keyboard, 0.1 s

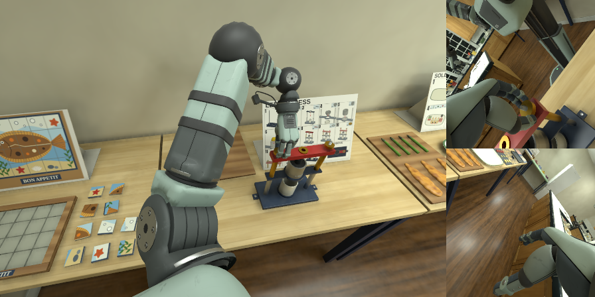R 447 370 -117, 0 100 0, 100 0 0, 81, tips 13 -8 103, 20 86 105, 5 88 106, -9 34 55. L 170 433 403, 0 100 0, -7 0 100, 23, tips 13 -20 104, 21 -57 105, 5 -56 105, -9 -36 47. Base. Head 65 46. Camera 1552, 0 72 69, 100 0 0

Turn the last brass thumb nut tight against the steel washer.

L> w1 q4
